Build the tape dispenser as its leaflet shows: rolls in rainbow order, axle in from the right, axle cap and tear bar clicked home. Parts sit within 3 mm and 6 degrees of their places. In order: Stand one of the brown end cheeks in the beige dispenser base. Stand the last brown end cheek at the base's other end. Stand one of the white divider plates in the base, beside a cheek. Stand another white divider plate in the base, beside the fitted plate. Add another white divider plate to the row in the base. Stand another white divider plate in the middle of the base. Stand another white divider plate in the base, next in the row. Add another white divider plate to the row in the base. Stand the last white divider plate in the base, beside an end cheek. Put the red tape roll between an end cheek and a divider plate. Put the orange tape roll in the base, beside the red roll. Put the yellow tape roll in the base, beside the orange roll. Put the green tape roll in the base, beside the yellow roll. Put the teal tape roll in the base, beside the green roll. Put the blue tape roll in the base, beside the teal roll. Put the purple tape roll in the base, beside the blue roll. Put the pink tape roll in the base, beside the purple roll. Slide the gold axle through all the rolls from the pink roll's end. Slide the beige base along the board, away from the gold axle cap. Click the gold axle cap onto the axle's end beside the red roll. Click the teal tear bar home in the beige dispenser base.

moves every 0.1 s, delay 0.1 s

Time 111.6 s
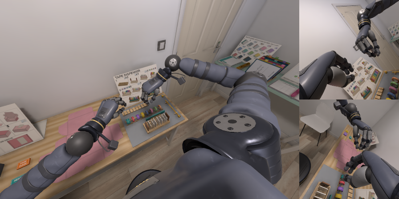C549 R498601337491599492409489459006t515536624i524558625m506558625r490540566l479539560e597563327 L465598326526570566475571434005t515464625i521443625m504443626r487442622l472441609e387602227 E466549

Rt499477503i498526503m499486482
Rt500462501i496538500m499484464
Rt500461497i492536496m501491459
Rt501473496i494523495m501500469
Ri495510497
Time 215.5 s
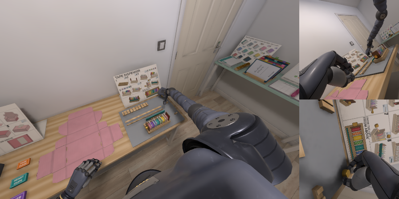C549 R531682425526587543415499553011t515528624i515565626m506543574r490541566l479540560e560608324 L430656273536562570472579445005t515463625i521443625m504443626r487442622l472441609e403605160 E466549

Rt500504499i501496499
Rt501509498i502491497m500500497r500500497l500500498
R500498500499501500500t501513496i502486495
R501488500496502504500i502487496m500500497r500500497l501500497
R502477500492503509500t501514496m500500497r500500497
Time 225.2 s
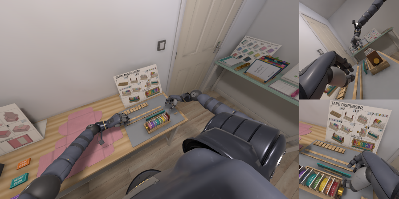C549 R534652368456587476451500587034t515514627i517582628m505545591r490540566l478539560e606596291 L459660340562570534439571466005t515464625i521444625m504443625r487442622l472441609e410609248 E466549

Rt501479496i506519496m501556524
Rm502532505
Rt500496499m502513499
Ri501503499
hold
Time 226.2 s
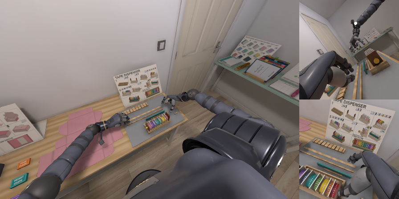C549 R529652368465591478451502587077t515500624i523592626m507593625r490540566l478539560e606593296 L458660340562571534439571465005t515464625i521444625m504443625r487442622l472441609e410609248 E466549

R478499500504500489500t499513500i500488500m500488500
R478500499503500489500t500513500i500487500m500488500
R479500500503500489500t500511500i500488500m500488500
R479500500504500489500t500509500i500488500m500488500
R478500500504500490500t500509500i500488500m500488500
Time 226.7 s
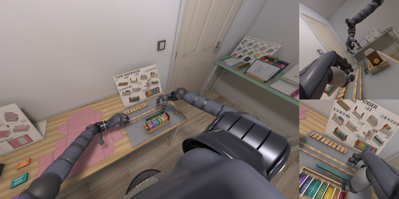C549 R518652368485598484452507587041t515519624i523576625m507574625r490540566l478539560e598599304 L458660340562571534439571465005t515464625i521444625m504443625r487442622l472441609e410609248 E466549

R479501499503500490500t500509500i500488500m500489500
R481505499503500490500t500510500i500495500m500495500
R483509499503500491500t500504500i500495500m500496500
R488513499502499494500t500504500i500498500
R494516498501499497500t500502499i500497499m500497499
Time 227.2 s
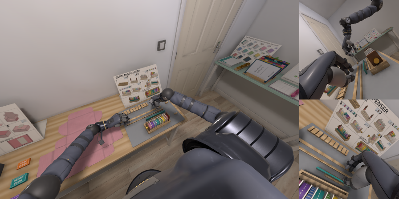C549 R508655368503599489453511588017t515530625i524563625m507562625r490540566l478539560e586606309 L459660340562570534439571465005t515464625i521444625m504443625r487442622l472441609e410609248 E466549

R498517498501500499500t501508498i500495499m500496499r500500498l501501498
R500517497t500501500i501500500m500501500r500500501l501500500
R501518498i500501501m500502501r500500501 L500500500
R501517498m500502501r500500501l500500501
R502516498
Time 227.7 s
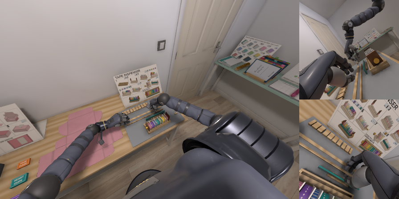C549 R507665368505599490453511588013t515533624i524561625m507562625r490540566l479539560e584610306 L458660340562570534439571465005t515464625i521444625m504443625r487442622l472441609e410609248 E466549

R502515497
R502514496
R501513496
R501512497
R502513498
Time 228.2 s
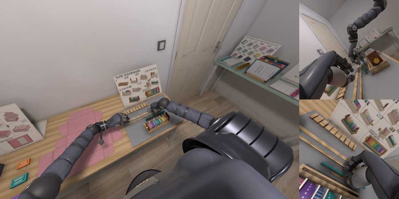C549 R508673366505599490453511588014t515532624i524561626m507562626r490540566l479539560e583612304 L458660340562570534439571465005t515464625i521444625m504443625r487442622l472441609e410609248 E466549

R501513499
R500512499
hold
hold
hold
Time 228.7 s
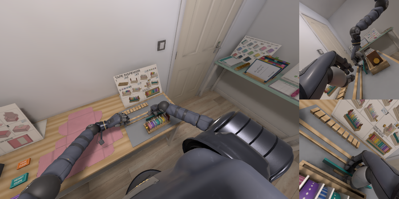C549 R509678365505599490453511588014t515532624i524561626m507562626r490540566l479539560e583613302 L458660340562570534439571465005t515464625i521444625m504443625r487442622l472441609e410609248 E466549

hold
Rt500505500i500494500m500494500
hold
Rt500505500i500493500m500494500
Rt500505500i500493500m500494500
R500498500t500501499i500498499m500499499
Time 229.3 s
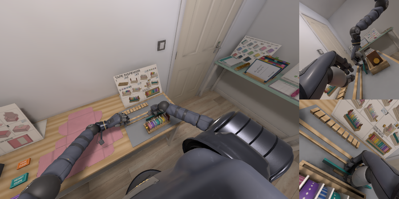C549 R509678365505599491453511588004t515536625i524555627m507555626r490540566l479539560e583613302 L458660340562570534439571465005t515464625i521444625m504443625r487442622l472441609e410609248 E466549

R500491500t501510496i499495497m499496497r500500499l500500499
R500482498500500499500t502519492i498492495m499492495r500500497l500500497
R498474493t502523490i497489495m499490495l501500497
R495472487501499498500t502521492r500500497
R494481482501499497500r500500497l501501497
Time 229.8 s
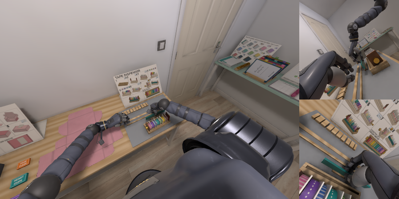C549 R508668362507599491453511588001t515539623i524554625m506555625r490540563l479539557e585611303 L458660340562570534439571465005t515464625i521444625m504443625r487442622l472441609e410609248 E466549

R495493479501499497500t503520492
R498502483r500500497
R502505488m499489494r500501497l500500498
R502503494
Rr500501497l500500498
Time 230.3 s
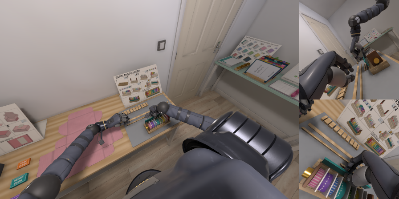C549 R507668355509599492452511587001t515539624i523555625m506555625r490541559l479540553e586612300 L458660340562570534439571466005t515464625i521444625m504443625r487442622l472441609e410609248 E466549

hold
hold
R500500500499499499500r499501499l500501499
R499503500498500497500
R498505500498500496500
R498505500499500497500r500501499l500501499
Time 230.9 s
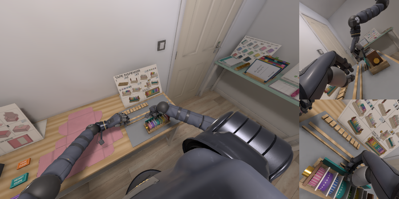C549 R507669355512599490453514587001t515539624i523555625m506555625r490542556l478541551e584613301 L458660340562570534439571466005t515464625i521444625m504443625r487442622l472441609e410609248 E466549

R499505500
R500504500
R500502500
R497501500
R495501501
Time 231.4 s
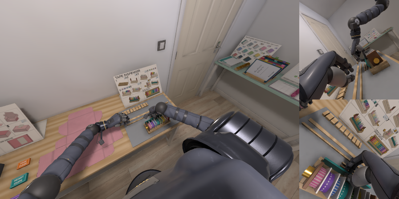C549 R507671355514598490453516587001t515539624i523555625m506555625r490543556l478542550e583614301 L458660340562570534439571465005t515464625i521444625m504443625r487442622l472441609e410609248 E466549

R497502501499500501500
R500503501499500502500
R501503500499500502500
R501502500499500502500
R500502500
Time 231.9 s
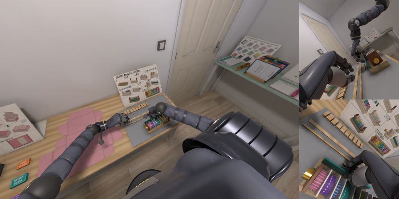C549 R506672355512599488453516587001t515539624i523554625m506555625r490543556l478542550e583614301 L458660340562570534439571465005t515464625i521444625m504443625r487442622l472441609e410609248 E466549

R501502500500500501500
R501502499502500502500
R502503498503500502500
R501503498503500501500
hold
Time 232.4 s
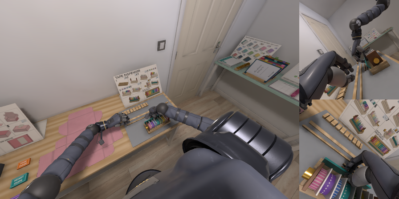C549 R506672355508599491452512587000t515539624i523554625m506555625r490543556l478542550e585614299 L458660340562570534439571466005t515464625i521444625m504443625r487442622l472441609e410609248 E466549

R500502500500500500500
hold
R500500500
hold
hold
